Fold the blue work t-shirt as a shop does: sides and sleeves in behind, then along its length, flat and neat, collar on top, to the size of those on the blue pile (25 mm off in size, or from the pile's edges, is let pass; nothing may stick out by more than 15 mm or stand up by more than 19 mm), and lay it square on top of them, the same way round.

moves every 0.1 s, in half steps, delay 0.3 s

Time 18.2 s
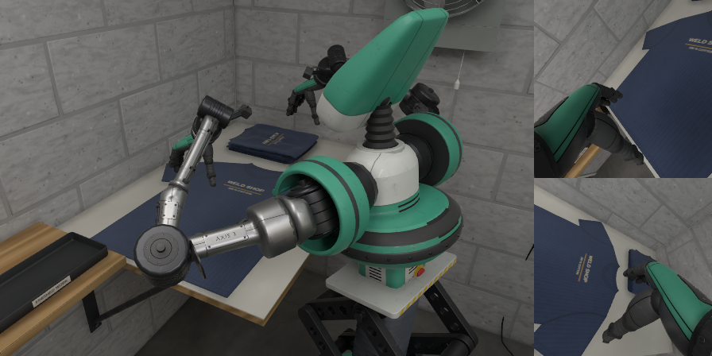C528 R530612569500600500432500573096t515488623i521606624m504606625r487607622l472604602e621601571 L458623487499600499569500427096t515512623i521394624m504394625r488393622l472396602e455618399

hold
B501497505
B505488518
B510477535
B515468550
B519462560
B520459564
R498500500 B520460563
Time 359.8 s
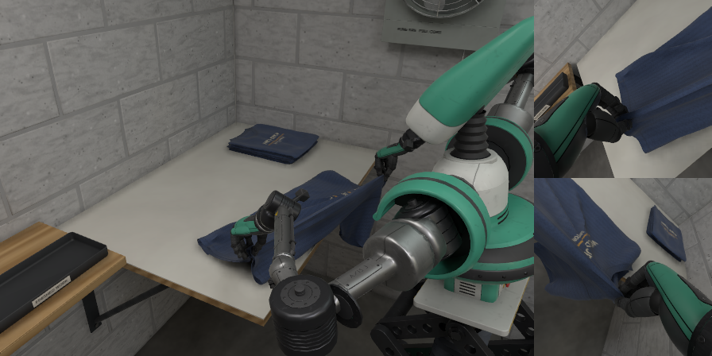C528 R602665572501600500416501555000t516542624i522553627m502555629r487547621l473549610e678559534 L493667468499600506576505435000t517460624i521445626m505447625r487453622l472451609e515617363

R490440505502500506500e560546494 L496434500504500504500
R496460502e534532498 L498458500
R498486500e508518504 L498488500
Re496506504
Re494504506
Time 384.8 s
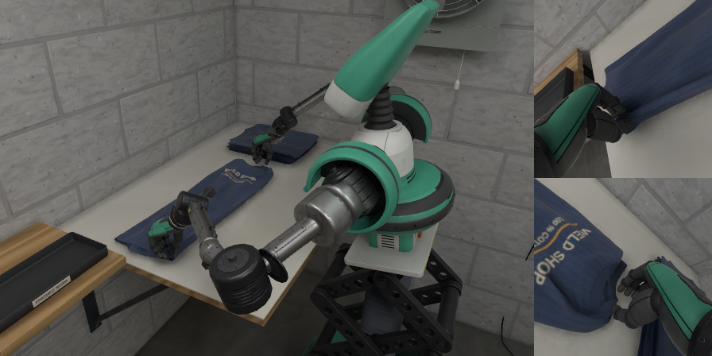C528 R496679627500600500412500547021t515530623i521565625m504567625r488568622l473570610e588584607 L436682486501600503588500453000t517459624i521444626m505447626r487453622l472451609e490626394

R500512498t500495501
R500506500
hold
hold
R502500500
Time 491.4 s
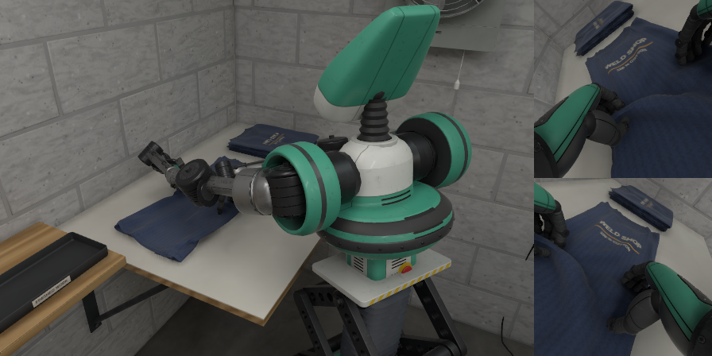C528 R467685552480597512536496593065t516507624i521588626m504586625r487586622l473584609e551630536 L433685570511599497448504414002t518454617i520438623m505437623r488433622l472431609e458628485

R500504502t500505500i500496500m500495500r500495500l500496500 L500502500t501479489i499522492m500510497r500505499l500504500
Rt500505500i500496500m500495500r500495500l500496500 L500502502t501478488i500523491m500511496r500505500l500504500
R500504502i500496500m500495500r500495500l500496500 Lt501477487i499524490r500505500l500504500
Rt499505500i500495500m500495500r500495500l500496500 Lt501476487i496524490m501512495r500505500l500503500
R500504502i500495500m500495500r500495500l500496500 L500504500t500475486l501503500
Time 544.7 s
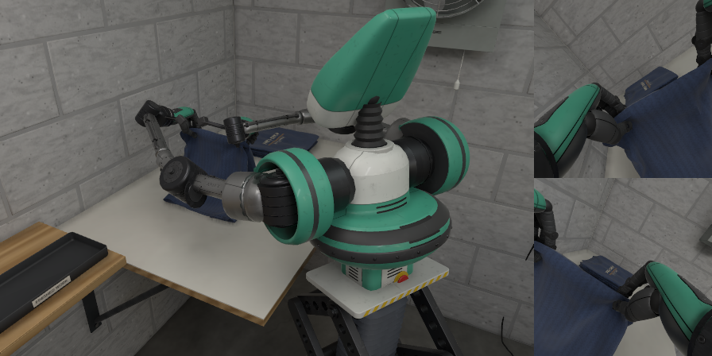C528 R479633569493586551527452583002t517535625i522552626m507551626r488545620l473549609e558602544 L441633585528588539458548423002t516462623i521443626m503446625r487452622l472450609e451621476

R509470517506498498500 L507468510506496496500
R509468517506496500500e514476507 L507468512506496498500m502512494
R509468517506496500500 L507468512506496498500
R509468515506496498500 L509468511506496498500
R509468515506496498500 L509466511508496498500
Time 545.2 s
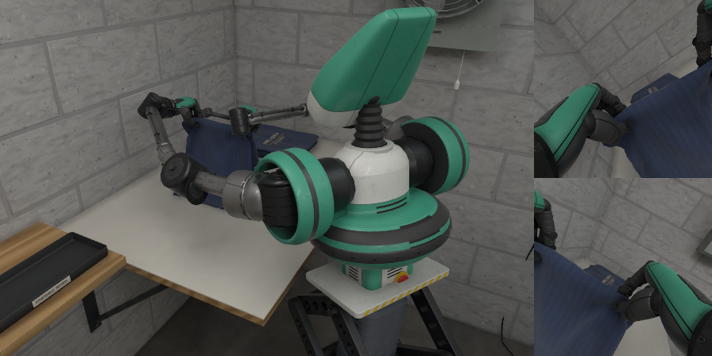C528 R481625574493583556524447581002t517535625i522552626m507551626r488545620l473549609e561598547 L443625588529585544463553424002t516462623i521443626m503446625r487452622l472450609e452619478

R509468517508498498500 L507466512508496498500
R509470517508498498500 L507468512506496498500
R509470517506496500500t504544476 L507470512506496496500
R511468517506496500500 L507470512
R511468517506496498500 L507468510506496498500
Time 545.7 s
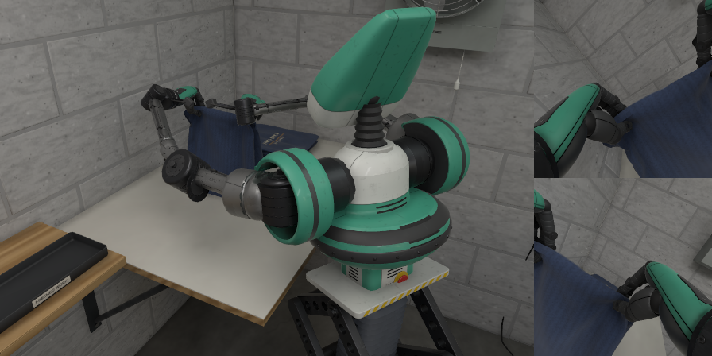C528 R484616579492579560521442579002t517535625i522552626m507551626r488545620l473549609e565593549 L445616592529581550466558426002t517461623i521443626m503446625r487452622l472450609e453618479

R509468517506496498500 L507466510506496498500
R507470514506498500500e514480501 L505470510506496498500
R509472513506498500500 L507470510506496498500
R509474513506498498500 L507474510506496498500
R507476514504498498500 L507476510504498498500
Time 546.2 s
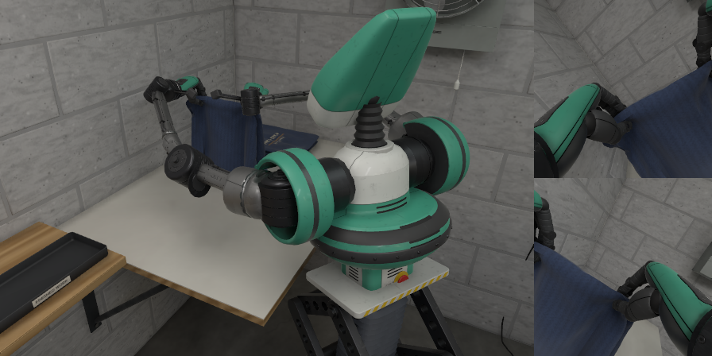C528 R486608584491576564517438576001t517536625i522553626m507551626r488545620l473549609e570589550 L446608595530578555470562428002t516461623i521443626m503446625r487452622l472450609e454615481

R507478512504498500500 L504478508504498498500
R507482510504498500500 L504482506504498498500
R504486506 L504484504
R502488504502498500500 L502488502502498500500
hold
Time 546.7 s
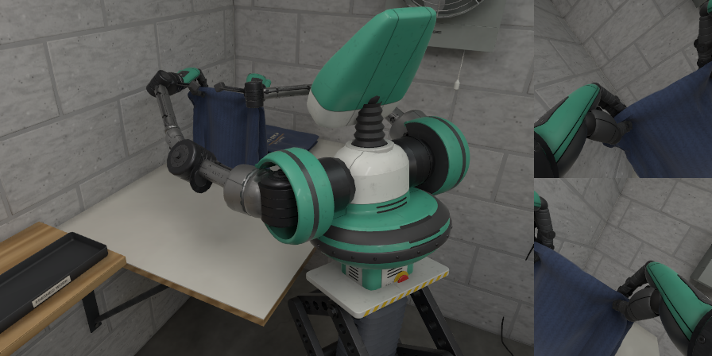C528 R488602588491573567515434574001t517536625i522553626m507551626r488545620l473549609e573586551 L448602598530575559474566429002t516461623i521443626m503446625r487452622l472450609e455613483

R502496500 L500498500
hold
R500498500
hold
hold
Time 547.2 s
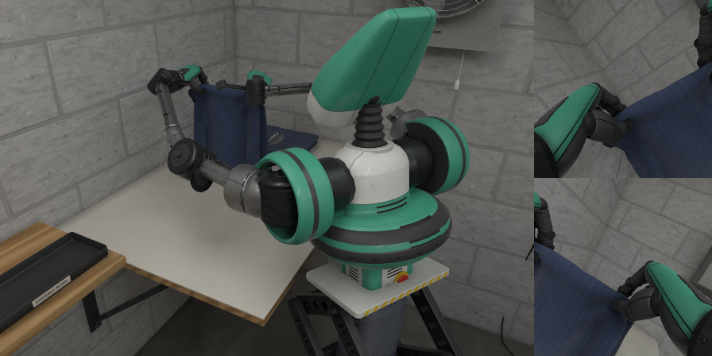C528 R488600589490573568514433573001t518536625i522553626m507551626r488545620l473549609e574585551 L448600599529574560474567430002t516461623i521443626m503446625r487452622l472450609e456612483

hold
hold
hold
hold
hold
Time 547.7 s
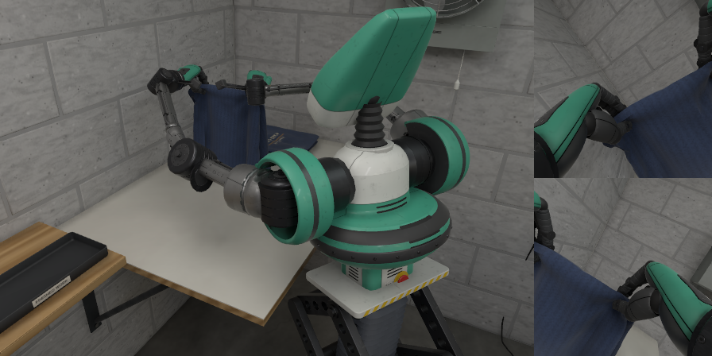C528 R488600589490573568514433573001t517536625i522553626m508551626r488545620l473549609e574585551 L448600599529574560474567430002t516461623i521443626m503446625r487452622l472450609e456612483

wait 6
R502498500 L502498498500500498500
R502498500502502504500 L502498500500498494500
R502498500502502508500 L500498500500496492500
R502500500503502510500 L500498500497494490500e492500493
R504498502503502514500 L500498500497494486500
R504498502505504516500 L500496500497494484500
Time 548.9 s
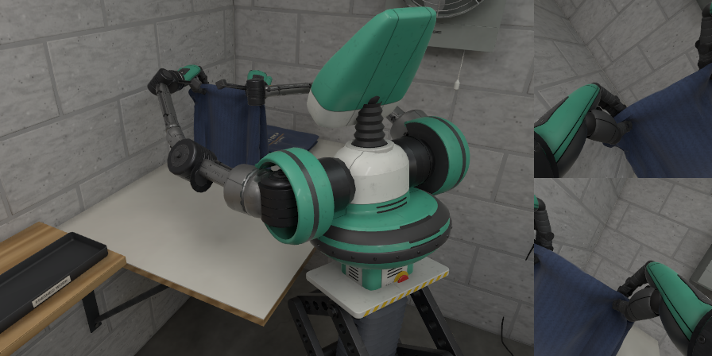C528 R488600589489572569516433573001t517536625i522553626m508551626r488545620l473549609e574585551 L448600599531574560477567430002t516461623i521443626m503446625r487452622l472450609e456612483

R502498502505504516500i496472486 L500496500497494484500
R502498500505504514500 L500498500497492484500
R504498502505504516500 L500498498497492484500
R504498502503504516500 L500498498497492484500
R502498502503504516500 L500498500499492484500
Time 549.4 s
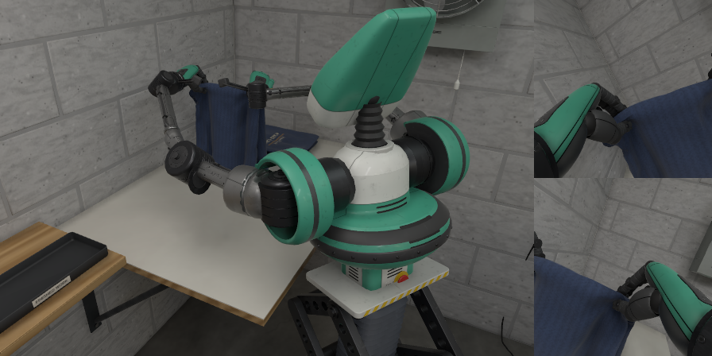C528 R489599590482568571526433570001t517536625i522553626m508551626r488545620l473549609e575587552 L448599599537571560490567427002t516461623i521443626m503446625r487452622l472450609e454613482

R502498500505504516500e502498500 L502498500499494484500
R502500500505502514500 L500498500497494484500
R502498500503502512500 L500498500497494486500
R502498500502502508500 L500498500498496492500
R502498500502502506500 L500498500500498496500
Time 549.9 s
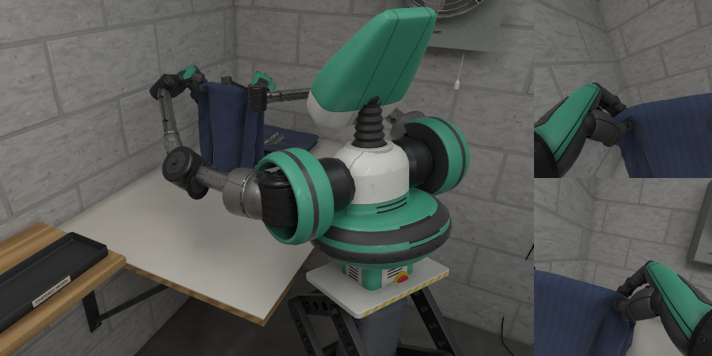C528 R489599590475562575538435566001t517536625i522553626m508552626r488545620l473549609e575588553 L449599599543567561505566425002t516461623i521443626m503446625r487452622l472450609e453616480

hold
L500500498500500498500
hold
hold
hold
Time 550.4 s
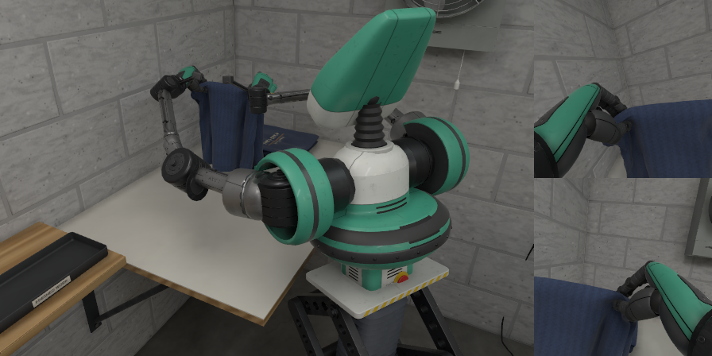C528 R489599591473559576543437565002t517536625i522553626m508552626r488545620l473549609e575589553 L449599599545565561510564424002t516461623i521443626m503446625r487452622l472450609e453617479

hold
hold
L500496498
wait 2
R502498498
hold
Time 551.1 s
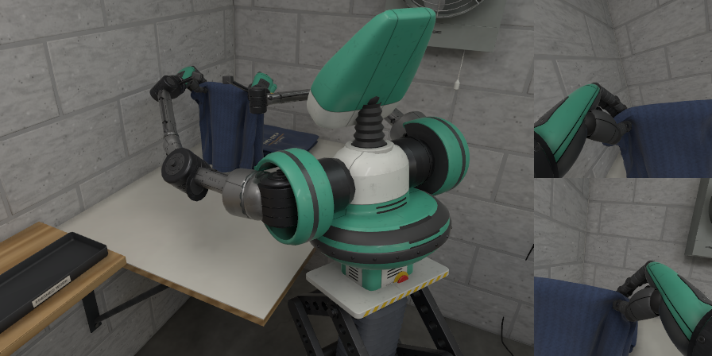C528 R489599591473559576543437565002t517536625i522553626m508552626r488545620l473549609e575589553 L449599599546565561511564424002t516461623i521443626m503446625r487452622l472450609e452617479

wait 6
R500498500500500498500 L502498500500500502500
R500498500500500496500 L502498500500500504500
R500498500500502494500 L502498500502502506500
R500498502502502492500 L500498500504504508500
R500496502501502488500 L500498500505504510500
R500496504499502488500 L500496500503504512500
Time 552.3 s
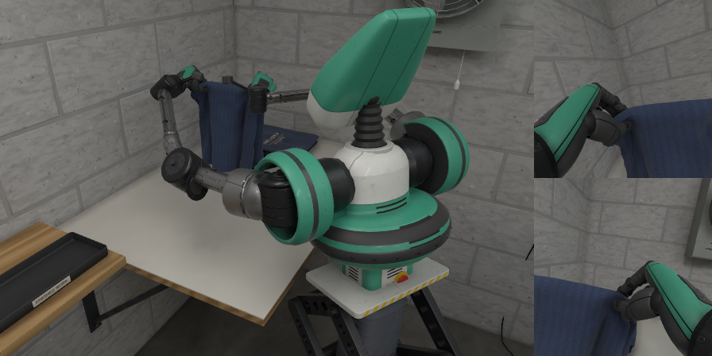C528 R489599591474560576541436565002t517536625i522553626m508552626r488545620l473549609e575589553 L449599599544566561509565424002t516461623i521443626m503446625r487452622l472450609e452617479

R500496504499502488500 L502496500503506512500
R500498502501502488500 L504496502505506512500
R500498502501502488500 L502498502505504512500
R500498502501502488500 L500498500505504512500
R500498502499502488500 L500498500503504512500
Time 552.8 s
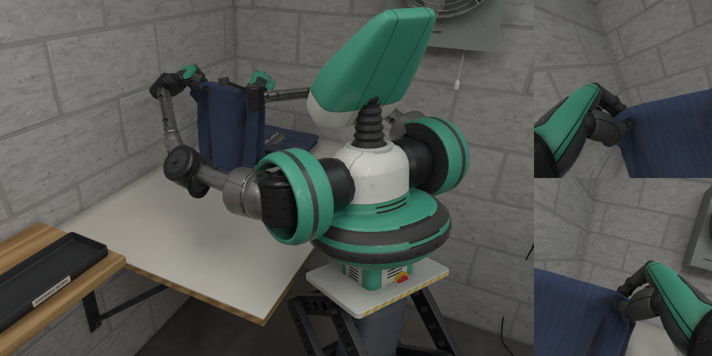C528 R489599592482562576535432564001t517536625i522553626m508552626r488545620l473549609e574587552 L449599599541568561499568426002t516461623i521443626m503446625r487452622l472450609e453616480

R500498502499502488500 L502498500503504510500
R500496502 L502496500502504508500
R500498502502500496500 L502498500502502504500
hold
hold
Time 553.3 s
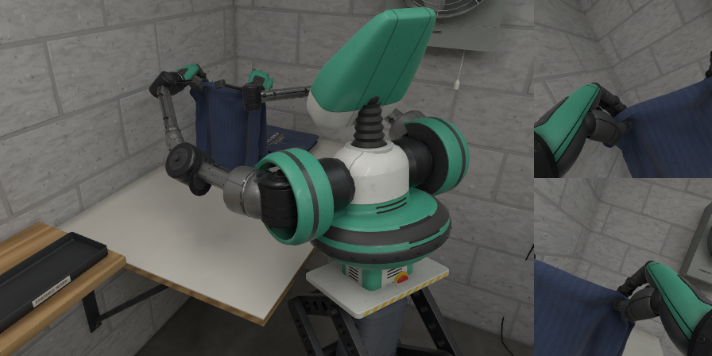C528 R489598593491564576529428563001t517536625i522553626m508552626r488545620l473549609e572586550 L449599600536569562489569429002t516461623i521443626m503446625r487452622l472450609e455614482

hold
hold
R502498498
hold
hold
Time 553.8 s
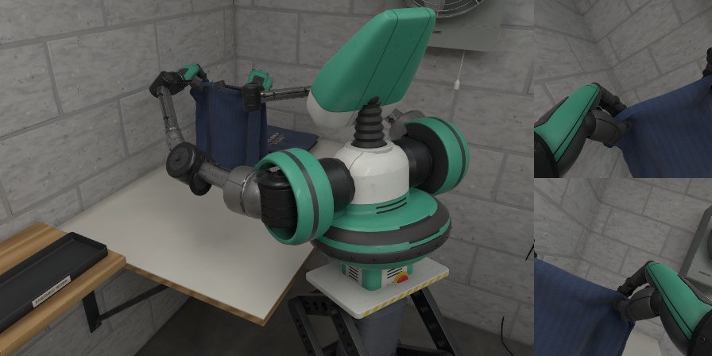C528 R489598593491563577528428563001t517536625i522553626m508552626r488545620l473549609e572586550 L449599600536569562488570430002t516461623i521443626m503446625r487452622l472450609e455614482

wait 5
R500498502
R500498504 L502496500500498500500
R502496506500496500500 L502496502500496500500
R505496510500494500500 L504496504500494500500
R505494516500494500500 L506494506500494502500
R505494520500492500500 L506492508502492502500
R505494524500490500500 L504492508502490500500
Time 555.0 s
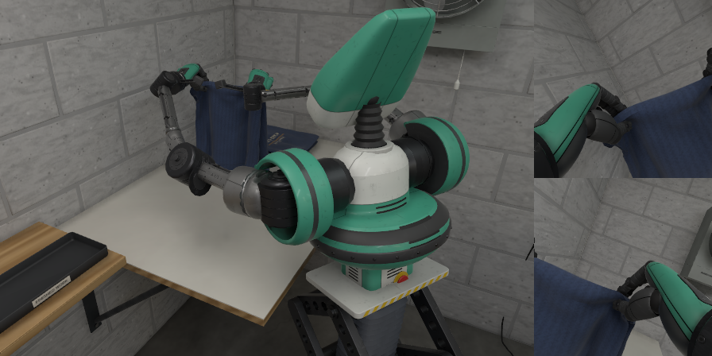C528 R490598594490564577527428564001t517536625i522553626m508552626r488545620l473549609e572586551 L449598600534569563489570429002t516461623i521443626m503446625r487452622l472450609e455614482

R506492526500488500500e527492510 L504494508500488500500
R506492528500486500500 L507492510500488500500
R506490528502486500500 L509488509502486500500
R508494532500486500500 L509494511500486500500
R508492534500486502500 L509490511500486500500
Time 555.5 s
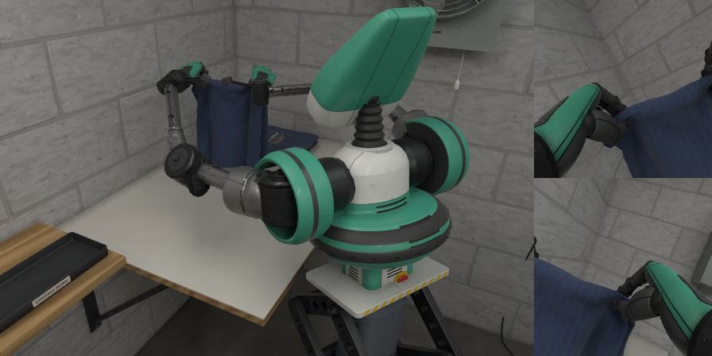C528 R490596600483564575521428566001t518536625i522553626m508552626r488545620l473549609e578586553 L450597603528570566495570429002t516461623i521443626m503446625r487452622l472450609e454615481

R506492532500486502500 L509490511500486500500
R506492530500486500500 L509490511502486500500
R508490532502486500500 L509490511502486500500
R508490532502486500500 L511490511502486502500e496484500
R506492532500486500500 L511490511500486502500
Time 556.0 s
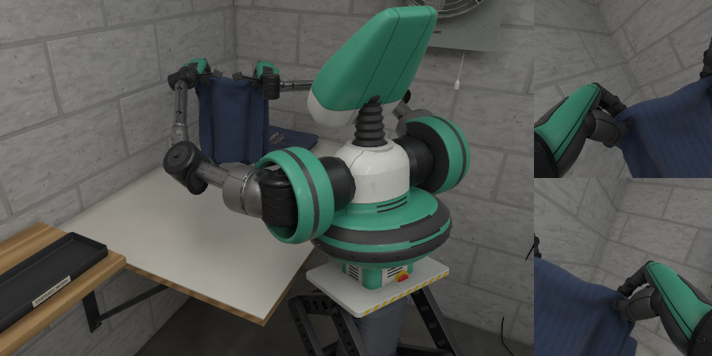C528 R492595609474563573512427568001t518536625i522553626m508551626r488544620l473549609e587586556 L452595606519569569504570429002t516461623i521443626m503446625r487452622l472450609e454613480

R506492532500486502500e526498504 L509490511500486500500
R508490532500486502500 L507488512500486500500
R508490530500486500500 L509490509502488500500
R506494530500488500500 L509494509500488500500
R504492528500488502500 L507494512500488500500
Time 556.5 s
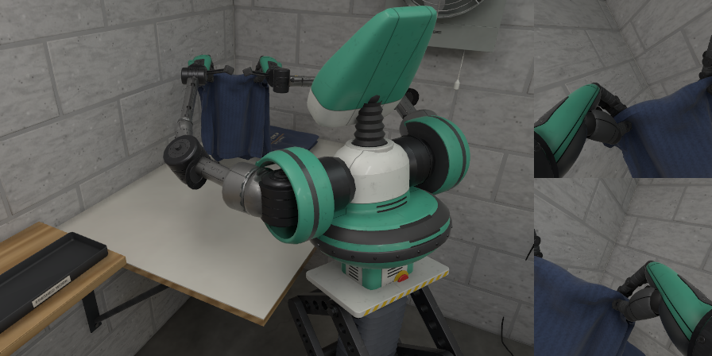C528 R493592619463563569503427568001t518536625i522553626m508551626r488544620l473549609e595586558 L454592610509569572514571431002t516461623i521443626m503446626r487452622l472450609e454609481

R503494524502488500500 L507492510500488502500
R505494522502490500500 L506492508502490502500
R507494518500494500500 L506492504502492500500
R505494512500494502500 L504496504500494500500
R500494508 L502496502500496500500
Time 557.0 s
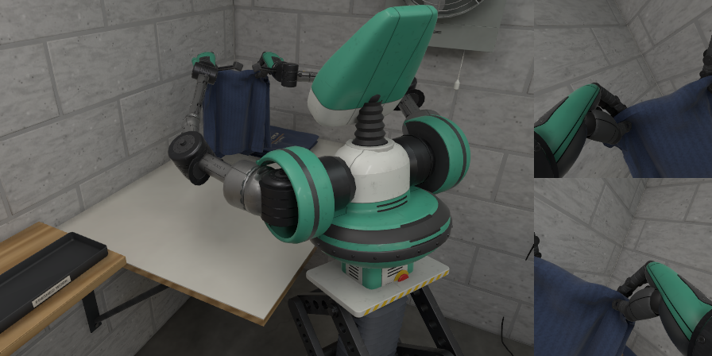C528 R494591625457562565496426568001t519536625i522553626m508551626r488544620l473549609e599588559 L455591613501569573520571432002t516461623i521443626m503446626r487452622l472450609e456608483

R500496506500498500500 L502496502
hold
hold
hold
hold
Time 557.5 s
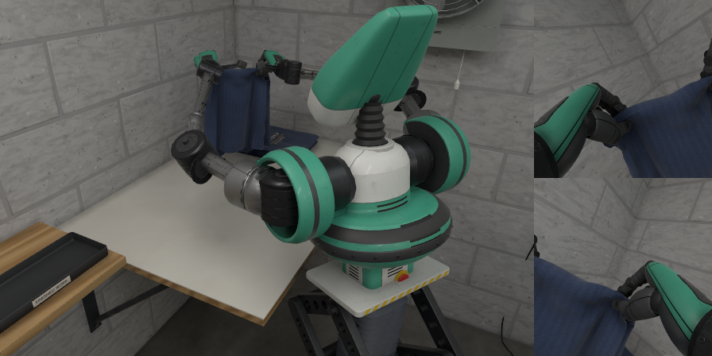C528 R494590628454562563494427568001t519536625i522553626m508551626r488544620l473549609e601589559 L456590614499568573523571434002t516461623i521443626m503446626r487452622l472450609e457608485

hold
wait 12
R500498498500498500500e498530508
R500498496e499554512
R500500500e489566513
Re486560507
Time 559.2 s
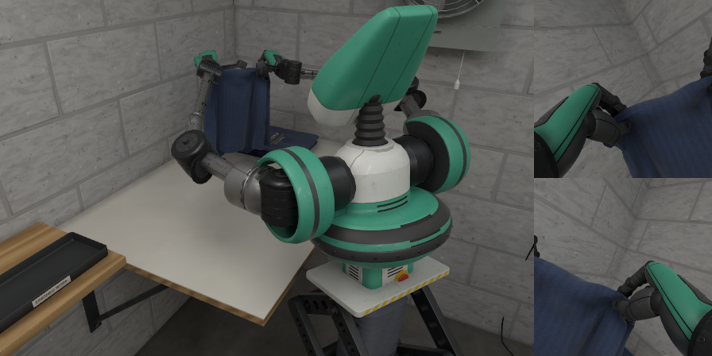C528 R494590628454562564494426567001t519536625i522553626m508551626r488544620l473549609e601588559 L456590614499568573523571434002t516461623i521443626m503446626r487452622l472450609e458608485

R500500498e480562505
R500494496502500502500e480562501
R498498496e474564498
Re471562492
R500498498e467562488
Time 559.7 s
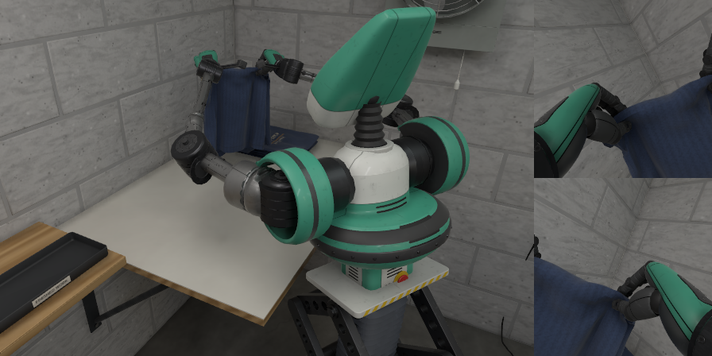C528 R494590628454563563493427568001t519536625i522553626m508551626r488544620l473549609e598604562 L456590614499568573523571434002t516461623i521443626m503446626r487452622l472450609e457608485

Re463560484
R500496498e459558480
Re454554477
Re450550471
R500496498502500502500e448546467
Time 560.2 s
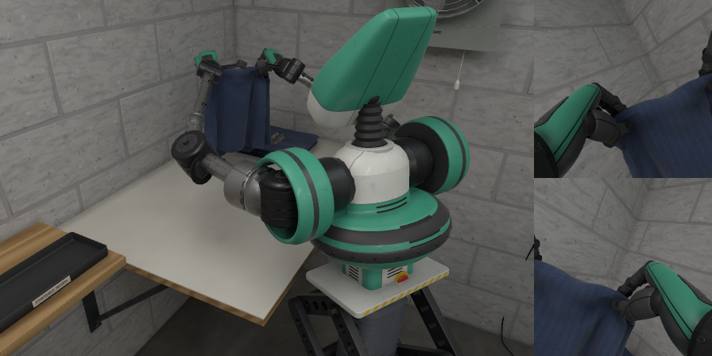C528 R495590628454563563493427568001t519536625i522553626m508551626r488544620l473549609e590621559 L456590614499568573523571434002t516461623i521443626m503446626r487452622l472450609e457608485

R500494498e446540463
R500496498e444534461
Re462520472
hold
R502498500
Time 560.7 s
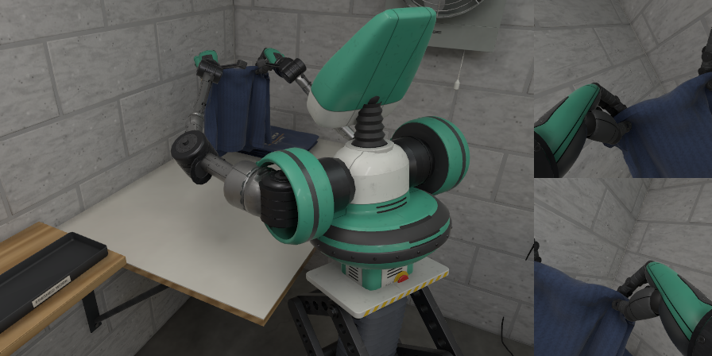C528 R494590628453562563493427568001t519536625i522553626m508551626r488544620l473549609e576634551 L456590614499568573523571434002t516461623i521443626m503446626r487452622l472450609e457608485

hold
hold
hold
hold
hold
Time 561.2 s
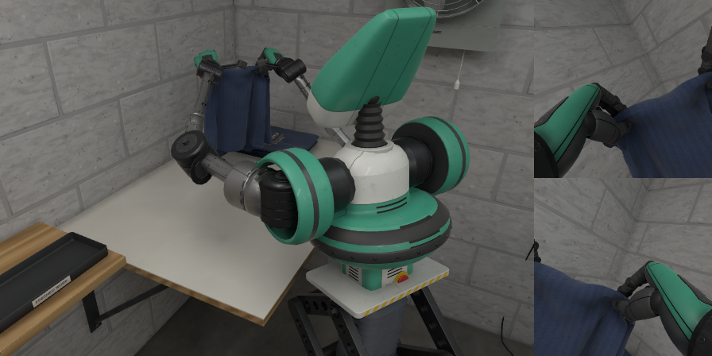C528 R495590628454562563493427568001t519536625i522553626m508551626r488544620l473549609e572636548 L456590614499568573523571434002t516461623i521443626m503446626r487452622l472450609e457608485

R502498500 L502498500500498500500
R502498504500498500500e511494509 L502498502
R503498510500496500500e519488515 L506498504500496500500
R503498514500494500500e519488515 L508498507500494500500
R503498518500492500500e519486515 L511498509500492500500
R503498524500490500500e523484517 L511498511500490500500
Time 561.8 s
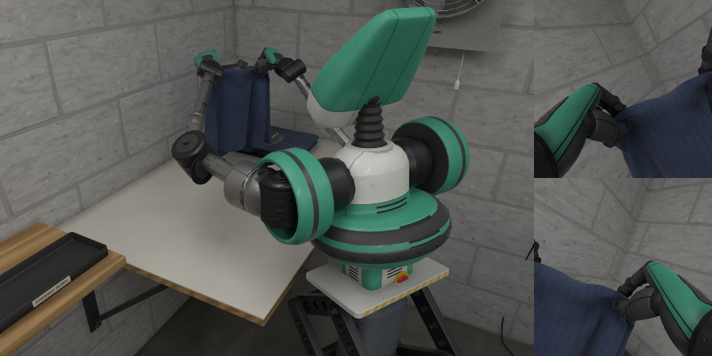C528 R494590629453562563493426567001t519536625i522553626m508551626r488544620l473549609e573636549 L456590614498568573524571434002t516461623i521443626m503446626r487452622l472450609e458608485

R506496526500488500500e527478520 L513494513500488500500
R508498528500488500500e531476522 L515496513500488500500
R508494530500488502500e525478517 L517496513500488502500
R506496532500488500500 L515496515500486502500
R506496532500486500500 L515494515500486500500
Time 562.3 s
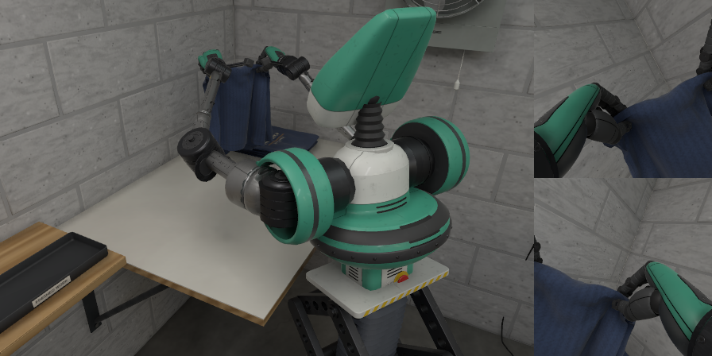C528 R495590634449562559488427567001t519536625i522553626m508551626r488544620l473549609e579631553 L458590617492569572529571436002t516461623i521443626m503446626r487452622l472450609e461608489

R506496532500486500500 L515496515500488500500
R506496532500488500500 L517496515500488500500
R506496532500488500500 L517496515502486500500
R506496530500488502500 L515496515502486500500
R506494530500488502500 L513496513500488500500
